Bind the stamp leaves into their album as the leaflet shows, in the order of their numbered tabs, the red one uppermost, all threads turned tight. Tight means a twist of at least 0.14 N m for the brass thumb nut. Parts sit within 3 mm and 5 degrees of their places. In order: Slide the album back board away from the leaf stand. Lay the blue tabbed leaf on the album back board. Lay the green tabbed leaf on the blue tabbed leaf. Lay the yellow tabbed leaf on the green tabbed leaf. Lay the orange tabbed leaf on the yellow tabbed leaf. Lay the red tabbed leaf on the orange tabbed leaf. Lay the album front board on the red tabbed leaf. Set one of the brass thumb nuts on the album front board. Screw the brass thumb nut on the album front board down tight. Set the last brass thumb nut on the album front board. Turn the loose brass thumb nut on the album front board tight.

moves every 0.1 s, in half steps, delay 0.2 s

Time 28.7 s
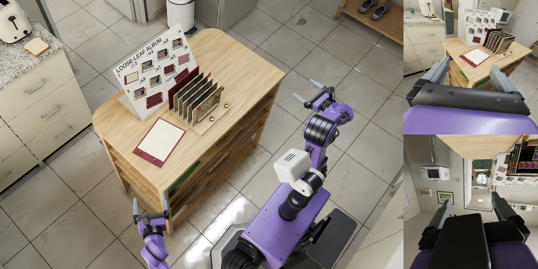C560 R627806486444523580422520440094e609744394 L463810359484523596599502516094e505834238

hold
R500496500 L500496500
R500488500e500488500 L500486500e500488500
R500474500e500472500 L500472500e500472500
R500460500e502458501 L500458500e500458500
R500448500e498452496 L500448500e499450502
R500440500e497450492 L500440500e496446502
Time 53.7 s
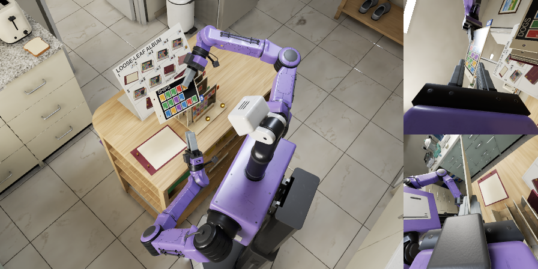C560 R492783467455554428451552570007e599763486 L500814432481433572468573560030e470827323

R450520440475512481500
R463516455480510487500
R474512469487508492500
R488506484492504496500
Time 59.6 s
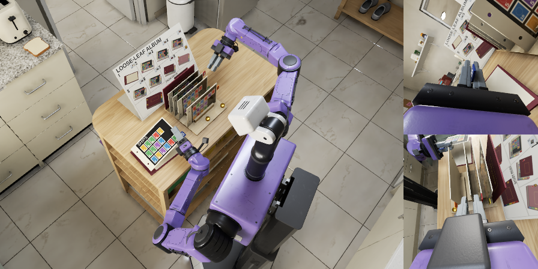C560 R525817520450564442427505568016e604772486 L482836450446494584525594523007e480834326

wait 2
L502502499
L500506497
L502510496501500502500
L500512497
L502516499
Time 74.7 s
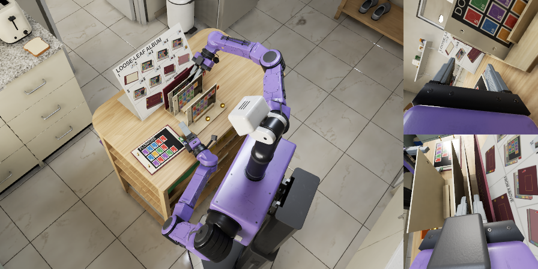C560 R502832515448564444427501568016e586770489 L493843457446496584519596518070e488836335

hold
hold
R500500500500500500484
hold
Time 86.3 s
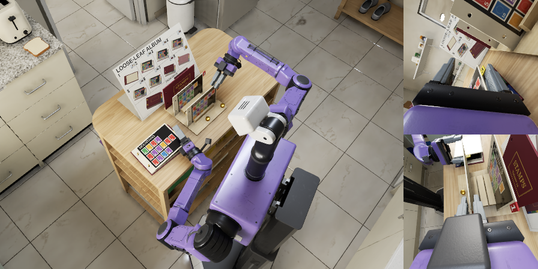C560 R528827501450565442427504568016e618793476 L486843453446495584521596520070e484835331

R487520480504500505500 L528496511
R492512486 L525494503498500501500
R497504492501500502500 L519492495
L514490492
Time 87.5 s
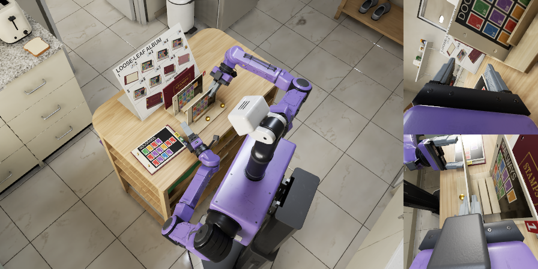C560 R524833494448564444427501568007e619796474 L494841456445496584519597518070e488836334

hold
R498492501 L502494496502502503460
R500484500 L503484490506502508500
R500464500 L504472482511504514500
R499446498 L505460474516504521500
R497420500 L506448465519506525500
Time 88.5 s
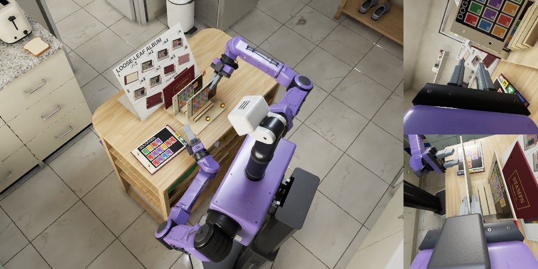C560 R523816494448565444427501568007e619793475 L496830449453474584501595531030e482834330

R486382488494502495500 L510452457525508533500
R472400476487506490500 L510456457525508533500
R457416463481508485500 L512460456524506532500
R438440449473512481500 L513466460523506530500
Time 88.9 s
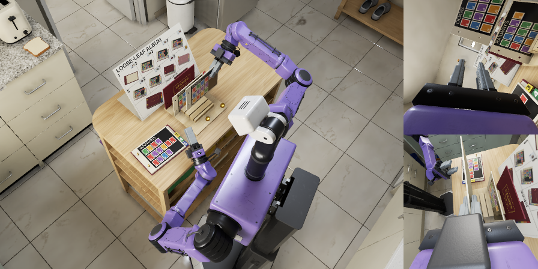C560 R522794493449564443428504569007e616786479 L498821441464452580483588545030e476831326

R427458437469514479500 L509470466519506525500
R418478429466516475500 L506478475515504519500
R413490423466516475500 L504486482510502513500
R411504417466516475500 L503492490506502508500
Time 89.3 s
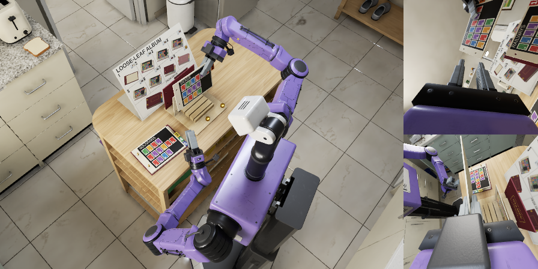C560 R511783484453561436435525572007e610776483 L500815434477436574471577557030e472828324

R412510414466518475500 L502496496
R415516414466518475500 L502498499501500502500
R421518417466516475500
R432520424470516477500 L500500500
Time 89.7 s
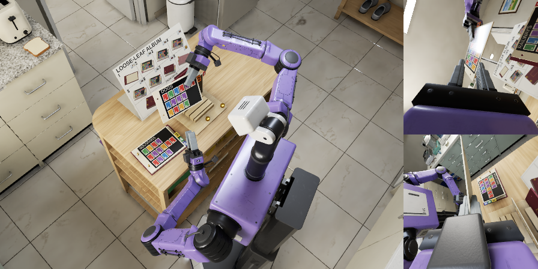C560 R494784468455554429448550570007e601766486 L500813432481433572468573560030e470827323

R441520432473514481500
R457516447479512486500
R471512465484508489500
R487506482
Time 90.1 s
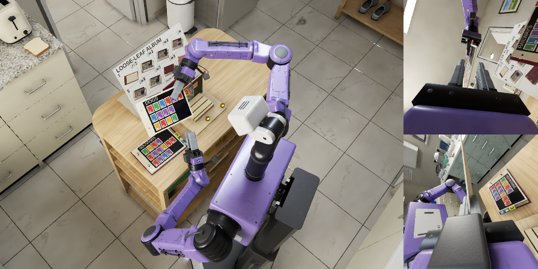C560 R483787456456547424462567564007e590760487 L500813432481433572467573560030e470827323

R495502494
hold
hold
L498494504
L495488514
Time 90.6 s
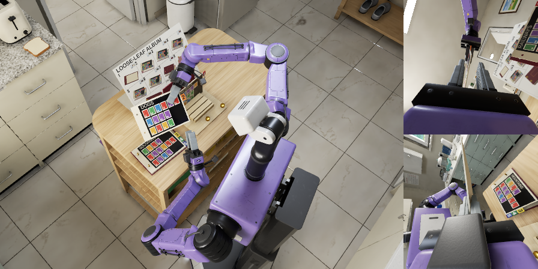C560 R479788451456544422467573560007e587758488 L500813432481433572467573560030e470827323

L492478526500498500500
L489468538
L485458547e493480538
L484452552
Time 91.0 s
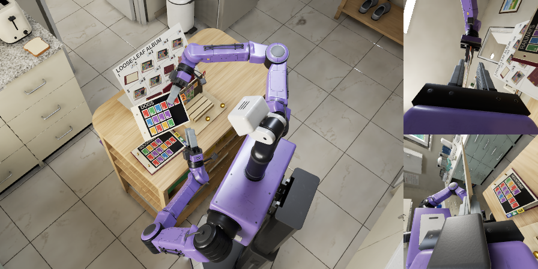C560 R479788451456544422467573560007e587758488 L500811435480433571467573560030e470826325

L484448555
L486448554
L488456547498500501500
L489464536
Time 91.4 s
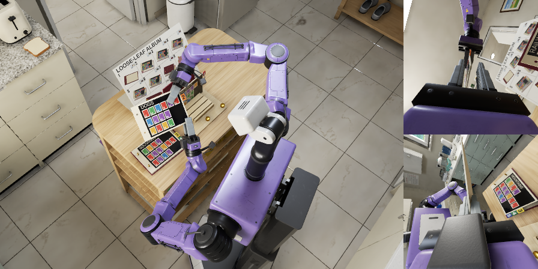C560 R479788451456544422467573560007e587758488 L497802445480433571467573560030e469823332

L494474525
L494484515
L498492507
hold
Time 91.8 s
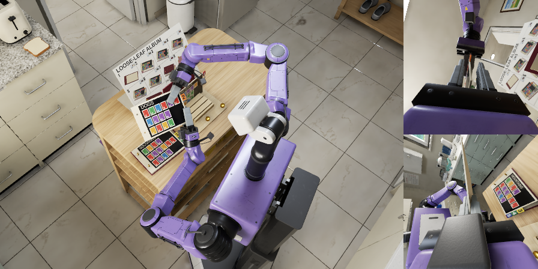C560 R479788451456544422467573560007e587758488 L495796452481433571466573559030e469819338

hold
L500500500
L500500500500500500470
hold
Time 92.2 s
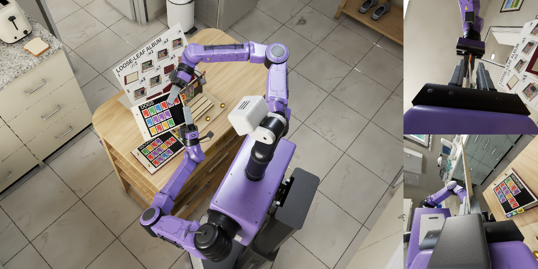C560 R479788451456544422467573560007e587758488 L495795452481433572466573559030e469819338

hold
hold
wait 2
R499498498499500498517
hold
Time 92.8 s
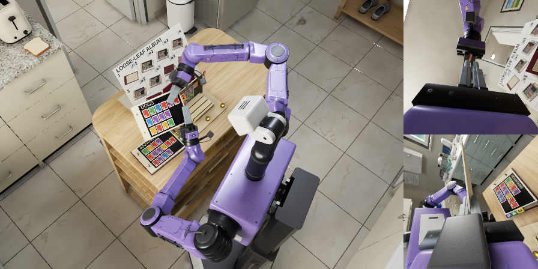C560 R479788451456544422467573560007e587758488 L495795452481433571466573560007e469819338

R500500500
hold
R504498505
R508492511
R515484526
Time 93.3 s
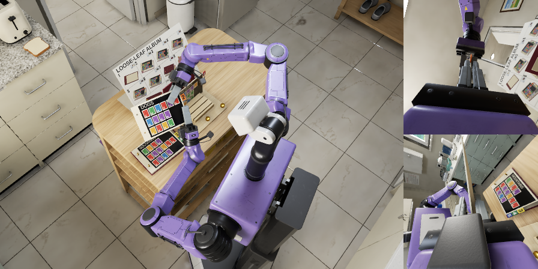C560 R479788451456544422467573560024e587758488 L495795452480433572466573559007e469819338

R526476543501500502500
R533470560 L499504498499500498500
R541468574504498502500 L496514498496498495500
R546474583506496505492 L492528499493498488500
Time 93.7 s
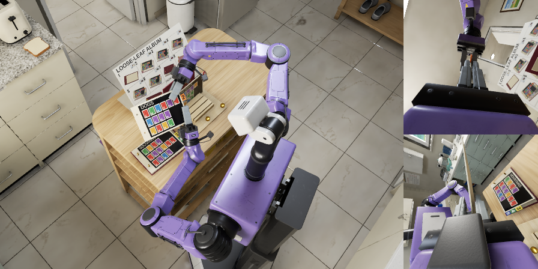C560 R482786456456544422467573560024e589759487 L495795452480433572466573559007e469819338

R550486592513494510500 L483544498487496480500
R552502598518490514500 L478562497482496473500
R556516603523488517500 L472576496479494469500
R554530604527486519500 L469586496477494467500
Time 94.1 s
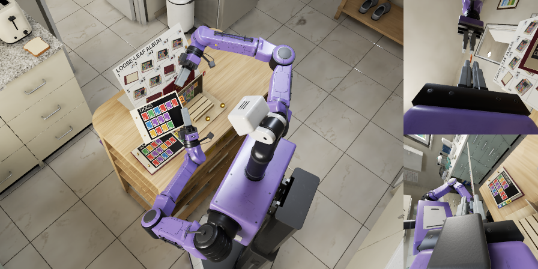C560 R490781471455546423464570562016e594761487 L493800452475438574471578556007e470821337

R554544604529486521500 L469590496476494465500
R553556600529486521500 L472590496476494465500
R551566597529486521500 L476582498476494465500e515520483
R551570594529486521500 L480568497476494465500
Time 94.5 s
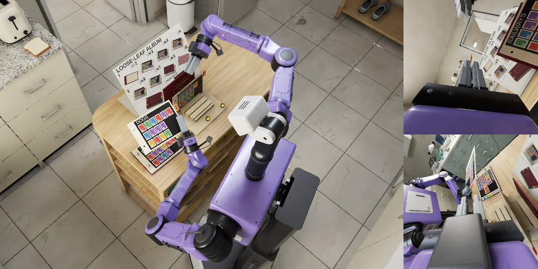C560 R500785490455552427451554568016e596763487 L488815451461455580487589543007e474827332

R549574591529486521500 L486556498476494465500
R547576585529486521500 L490546497477494467500
R545576579529486521500 L495542496481494472500
R540574570527488519500 L498538497486496478500
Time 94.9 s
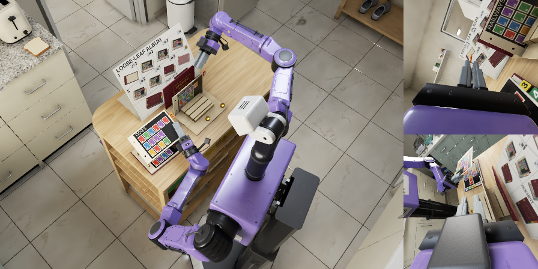C560 R509798507454557433439534571016e596766487 L484828451451477584506595529007e477831329

R535568559526488518500 L499536498490498487500
R526556548524490515500 L500530500495500494500
R518540534518492511500 L499524498
R510524520510496507500 L499516498
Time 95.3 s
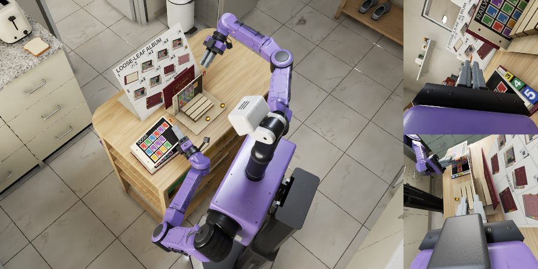C560 R516809519451561438431517570016e595768488 L483835451446493584520596521007e479833328

hold
hold
hold
hold
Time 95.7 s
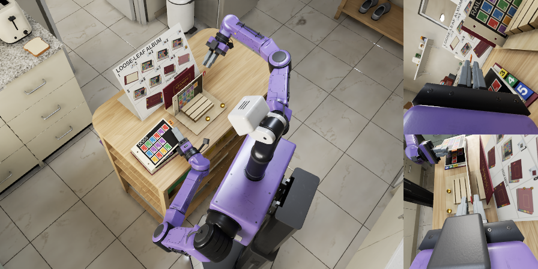C560 R519817525450564442427505568016e594769488 L483839451446495584521596519007e480833327

L502500499
L502502499
L500504497
R502500499 L499508498
L499510498
L500514500
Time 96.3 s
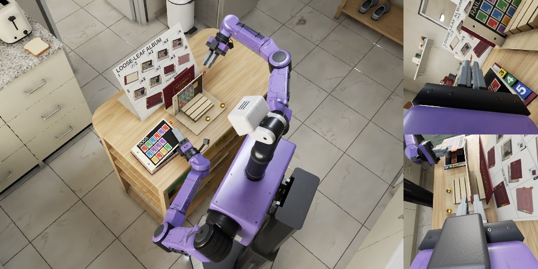C560 R519817525450564442427505568016e594769488 L483839450446495584521596519007e480834327

L500516500
L500516500
L499512498
hold
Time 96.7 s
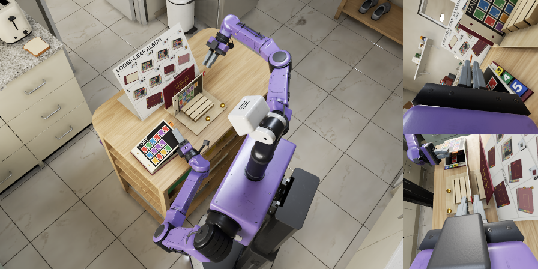C560 R519817525450564442427505568016e594769488 L483842450446495584521596519007e480834327

hold
L502500499
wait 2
R496504495 L500500500500500500540
R492510489501500502500 L500498500500500500540
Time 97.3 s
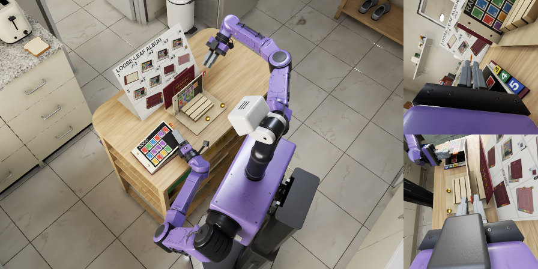C560 R519817525450564442427505568016e594769488 L483844450446495584521596519007e481834327

R483522481 L502498503500498500540
R475532471 L505496506500498500523
R469540463 L511496512498500501500
R467544460 L517494515497500502500
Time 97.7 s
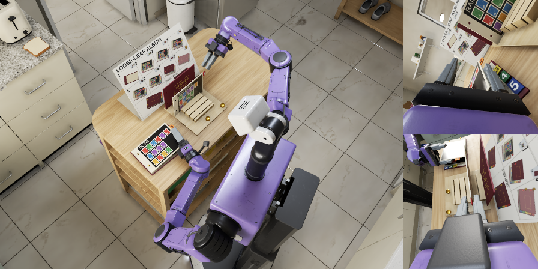C560 R518818523449564442427504568016e595769488 L483843450446495584521596520061e481834328

R467544460 L523494520
R469540463503500500500 L524494522
R475534467504500502500 L524490522498500501500
R481528472 L522486519
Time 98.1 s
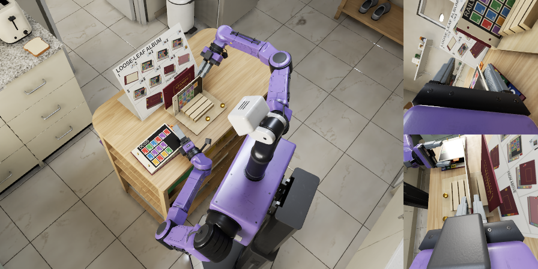C560 R512826516450564442427504568016e595771488 L486843453446495584520596518070e483834331

R487520480502502503500 L515486513498500501500
R492512486502502503500 L512488509
L505492504
R499500496501500502500
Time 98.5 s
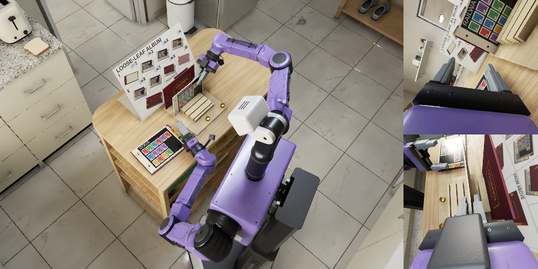C560 R508832511449564443427502568016e595771488 L490841457445496584519597518070e485834334

L500498500
hold
hold
R500500500500500500484
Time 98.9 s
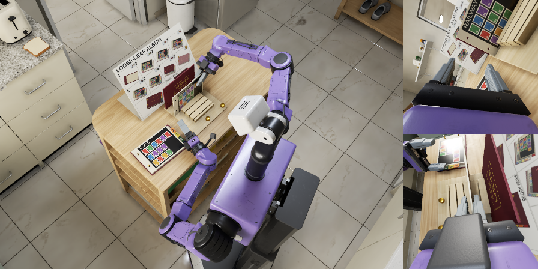C560 R508833510448564444427500568016e596772488 L491840457446496584519597517070e486834335

hold
hold
hold
hold
hold
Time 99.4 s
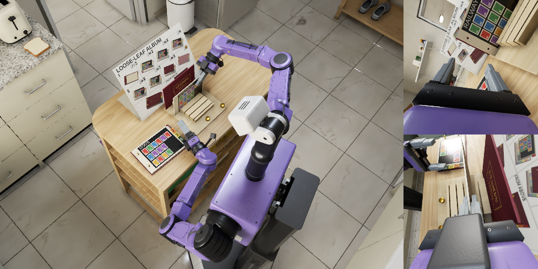C560 R508833510448564444427501568007e596772488 L491840457446496584519597517070e486834335

R498494501 L501494494502500503460
R498484501 L503486490506502508500
R500464500 L505472481511504514500
R499442498 L509462473516504521500
R499416498 L515450463521506527500
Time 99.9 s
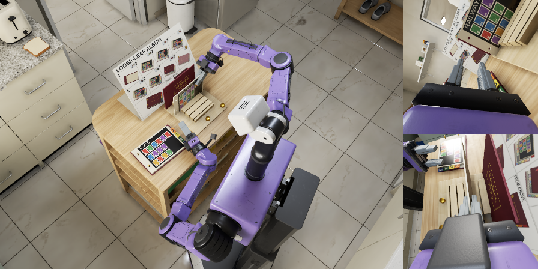C560 R508831510448565444427501568007e596772488 L491838456446492584516597519030e485834335

R499396498 L516446458521506531500
R500380500 L519444455523506533500
R499374498 L519446455525506533500
R496374491496500498500 L518452454525508533500
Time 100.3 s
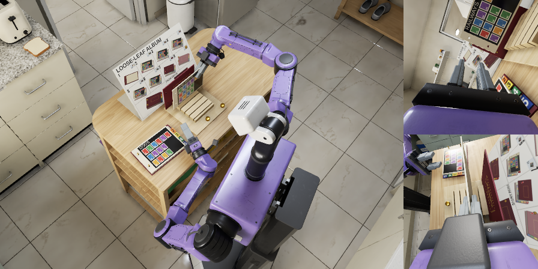C560 R507815510448565444427500569007e600771487 L493829450452474584501595531030e481833331

R489382478494502495500 L518456454525508533500
R474398457487504490500 L518458454525506533500
R462416433481508485500 L516462455524506532500
R451438412473512481500e480480503 L517468459522506529500
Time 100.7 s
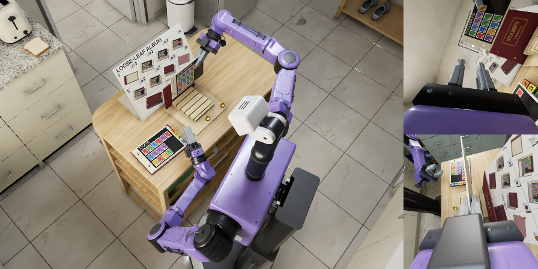C560 R506793508448564444428503569007e600767486 L497820441464452580483588545030e475831327

R444458400469514479500e480484503 L513474465519506525500
R442476391466514475500e480488503 L512480473516504521500
R444488390466514475500 L507486480511502514500
R446498390465516474500 L504494489506502508500
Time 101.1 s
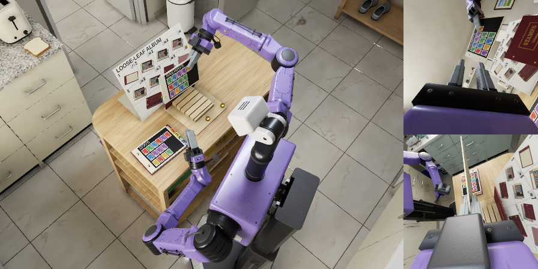C560 R497782492452561437435524572007e597763487 L500815434477436574470577557030e471828324

R450508392465516474500
R456516396466516475500
R459522400466516475500
R465524411467516477500
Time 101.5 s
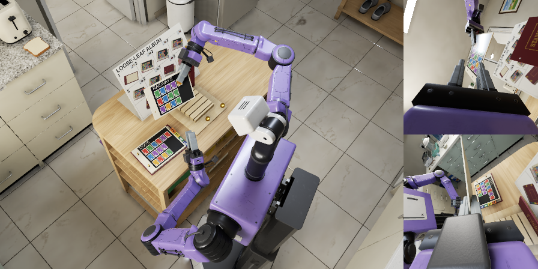C560 R487782472455554429448549570007e593760487 L500813432481433571467573560030e470827324

R471524422471514479500
R478520441478510484500
R484516459484508489500
R491510479
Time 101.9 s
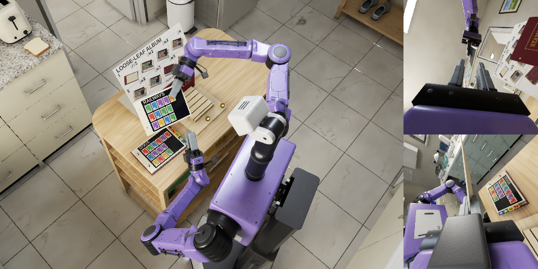C560 R481786456456547423463568563007e589759487 L500814432481433571467573560030e470827324

R498504491496502498500
hold
hold
hold
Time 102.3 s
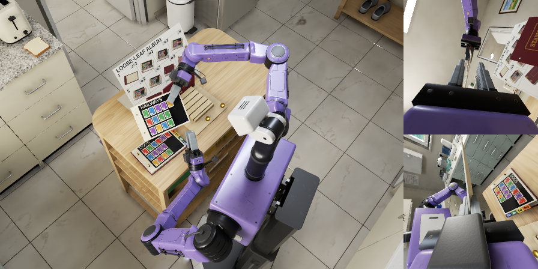C560 R479788452455544422467573560007e588759488 L500814432481433571467573560030e470827324

L496494505
L495488514
L492476526500498500500
L489468536
L485458547500498503500
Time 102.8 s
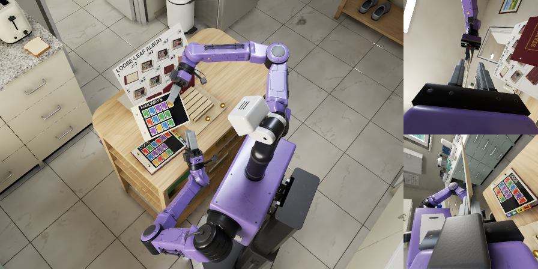C560 R480788452455544422467573560007e588759488 L500813433481433571467573560030e470826324

L484452552
L484448555
L486448554
L490456546
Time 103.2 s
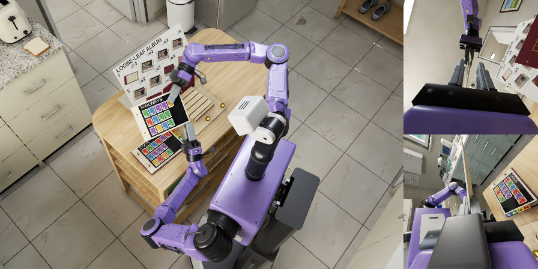C560 R480788452455544422467573560007e588759488 L498806441481432571466573560030e469824330

R500498500 L491464537
L494474525
L494484515
hold
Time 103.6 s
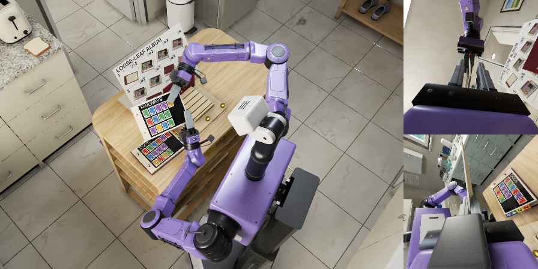C560 R480788452455544422467573560007e588759488 L496797450481432571466573560030e469821337

hold
hold
L500500500500500500470
hold
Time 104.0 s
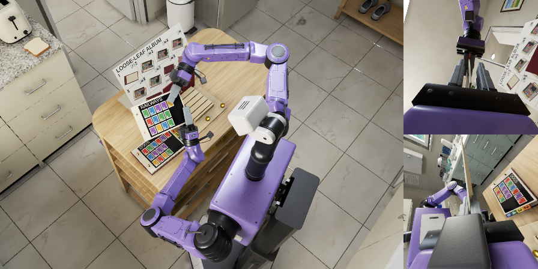C560 R479788452455544422467573560007e588759488 L495795452481433571466573560030e469820338

hold
L500500500
hold
hold
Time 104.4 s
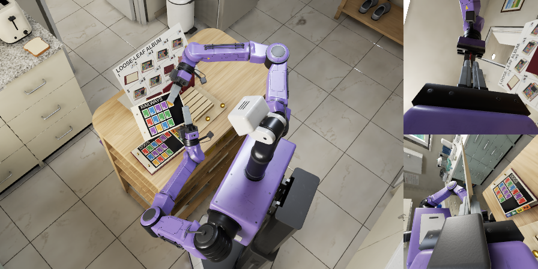C560 R479788452456544422467573560007e587759488 L495795452481432571466572560007e469820338

R502500499500500500517
hold
R500500500
hold
R501496504
R506492511
R515484526
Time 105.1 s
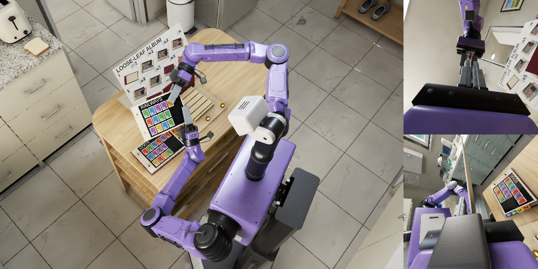C560 R480788452456544422467573560024e587759488 L495795452480433571466573560007e469820338

R526476543 L500500500500500500500
R533470560 L500504500499500498500
R540466573503500500500 L496510501495498494500
R543474583508496504492 L491522502492498489500
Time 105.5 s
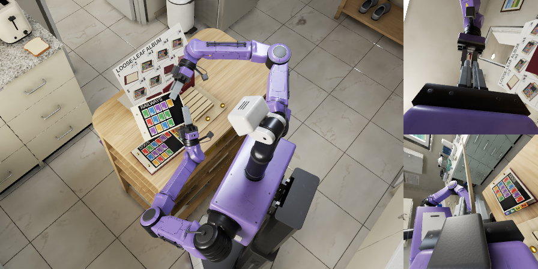C560 R482785456455544422467573560024e590759487 L495795452480433571466573560007e469820338

R544484594513492508500 L484536502487496480500e506512491
R543502603518490511500 L478554501482496473500e510518487
R541516610525486513500 L473570501479494469500
R540532613529484515500 L472584499476494468500
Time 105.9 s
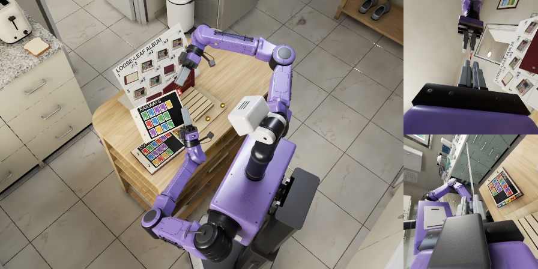C560 R490780471456546423464570562016e593761487 L493799452475437574471578556007e470821337

R538544612532484516500 L469594496476492465500
R534554610532484516500 L471596495476492465500
R530560608533484517500 L475590494476492465500
R528564607533482517500 L481576495475494467500
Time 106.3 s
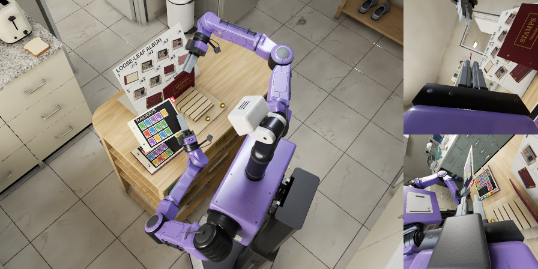C560 R497785492457554428453555569016e592760487 L488813452461455580486589543007e473826333

R527568605533482517500 L485562494475494467500
R525570602533484517500 L491550494477494467500
R521570597533484517500 L494546495481494472500
R517568588533484517500 L498542497484496479500
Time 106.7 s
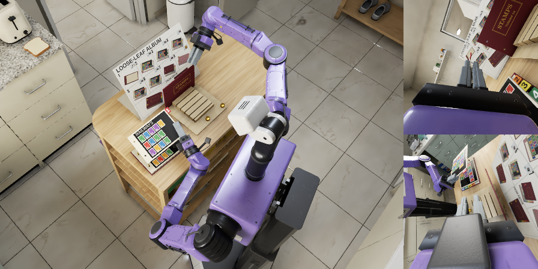C560 R503796511458563435440534572016e585761488 L484828451450478584505596528007e477831329

R513562576529486515500 L499540498490498487500
R508552560525488513500 L499532498
R504538542519492508500 L499524498
R502524526512496506500 L499514498
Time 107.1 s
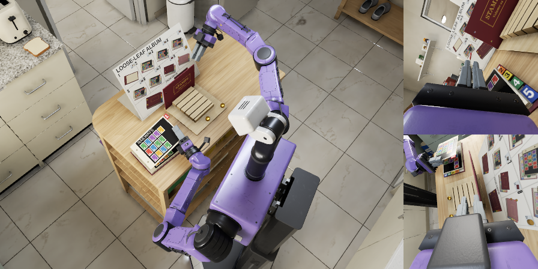C560 R506808528457570443430514570016e576764489 L483836451446494584519596519007e480833328

R501510512507498502500
hold
R500500500
hold
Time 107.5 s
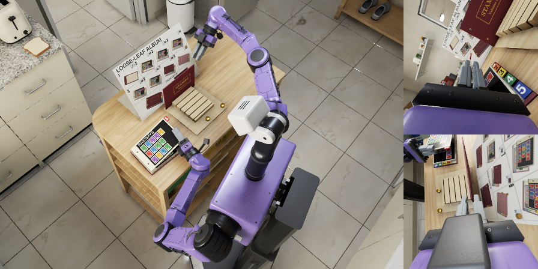C560 R507813534455573448427504568016e572767489 L483840451446495584520596518007e481834328

L500498500
hold
hold
L500498500
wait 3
L502500499
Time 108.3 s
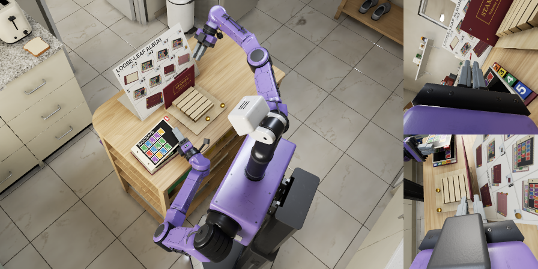C560 R507814534456573448427504568016e572767489 L483840451446495584520596518007e480834328

hold
L503504498
L500508497
L500512497
L499516498
L500516497
